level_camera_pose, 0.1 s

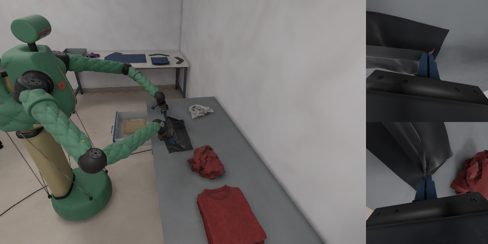R -27 938 1033, 51 85 13, 86 -49 -14, 2. L -103 935 1370, 23 97 5, -13 -2 99, 2. Base. Camera 1814, 3 58 81, 100 -5 0
R493735508551585513586451486002 L474734593523597505487498599002 B500500500

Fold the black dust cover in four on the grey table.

R489742507551585512585452481000 L469741592520598505481499598003
